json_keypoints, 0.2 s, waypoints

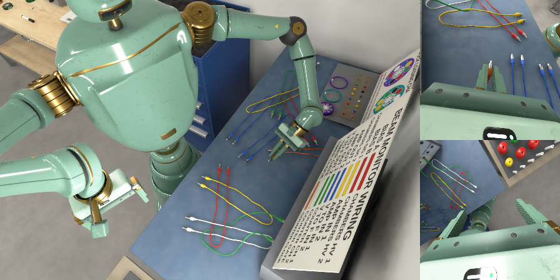R 419 -223 406, 0 0 -100, 0 -100 0, 110. L 378 303 61, -1 -74 -67, -100 1 0, 11. Base. Camera 749 -115 993, -52 23 -82, 55 83 -11
{"right": {"points": [418.6, -223.2, 525.8, 418.5, -158.2, 405.8, 418.6, -288.2, 405.8]}, "left": {"points": [379.6, 392.1, 141.1, 362.7, 303.2, 60.7, 393.5, 302.8, 60.6]}, "base": [0.0, 0.0, 0.000]}

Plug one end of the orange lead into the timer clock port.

{"right": {"points": [419.3, -223.4, 525.4, 419.2, -158.4, 405.4, 419.2, -288.4, 405.4]}, "left": {"points": [382.4, 364.6, 150.3, 385.6, 275.0, 70.0, 405.4, 278.0, 69.9]}, "base": [0.0, 0.2, 0.000]}
